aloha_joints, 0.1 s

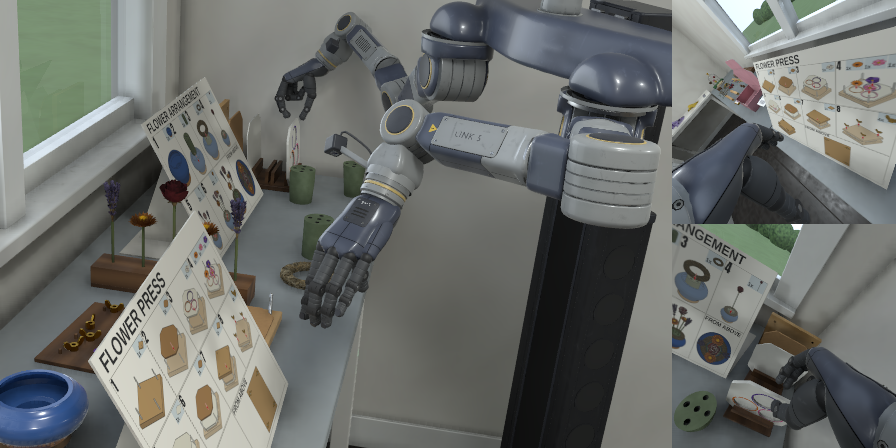R joints 100 70 -19 35 54 -88 -50, 163 -786 177, 9 14 -99, 85 -53 0, 22, tips 15 28 124, 24 65 125, 6 65 125, -10 40 66, -22 39 60. L joints 50 97 -93 120 58 -92 103, 451 210 211, 1 -1 -100, -84 -54 0, 96, tips 15 12 123, 21 -106 124, 4 -106 125, -13 -107 122, -28 -104 102. Torso joints 592. Base. Camera 879 1170 730, -37 -85 -37, -93 36 9
[0.872, 1.693, -1.617, 2.087, 1.018, -1.603, 1.806, 1.00, 0.015, 0.012, 0.123, 0.021, -0.106, 0.124, 0.004, -0.106, 0.125, -0.013, -0.107, 0.122, -0.028, -0.104, 0.102, 1.743, 1.221, -0.327, 0.612, 0.935, -1.542, -0.869, 0.23, 0.015, 0.028, 0.124, 0.024, 0.065, 0.125, 0.006, 0.065, 0.125, -0.010, 0.040, 0.066, -0.022, 0.039, 0.060, 0.592, 0.000, 0.000, 0.000]

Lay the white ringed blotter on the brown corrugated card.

[0.872, 1.693, -1.617, 2.087, 1.018, -1.603, 1.806, 1.00, 0.015, 0.012, 0.123, 0.021, -0.106, 0.124, 0.004, -0.106, 0.125, -0.013, -0.107, 0.122, -0.028, -0.104, 0.102, 1.739, 1.196, -0.331, 0.603, 0.926, -1.520, -0.896, 0.23, 0.015, 0.027, 0.124, 0.024, 0.065, 0.125, 0.007, 0.065, 0.125, -0.010, 0.040, 0.066, -0.022, 0.040, 0.059, 0.592, 0.000, 0.000, 0.000]
